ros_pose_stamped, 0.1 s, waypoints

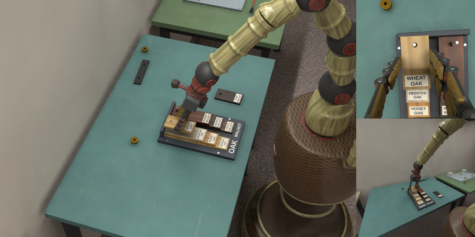R 584 22 91, 33 -7 -94, -31 -95 -3, 56. Base. Camera 580 1215 1487, 1 -65 -76, -100 0 -1
pose: {position: {x: 0.5835, y: 0.0217, z: 0.0913}, orientation: {x: 0.973, y: -0.156, z: 0.169, w: 0.011}}
gripper: {position: 0.0558}
base: {forward: 0.0000, left: 0.0000, turn_left: 0.000}

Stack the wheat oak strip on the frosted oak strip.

pose: {position: {x: 0.5831, y: 0.0213, z: 0.0848}, orientation: {x: 0.973, y: -0.159, z: 0.169, w: 0.008}}
gripper: {position: 0.0461}
base: {forward: 0.0002, left: 0.0000, turn_left: 0.001}
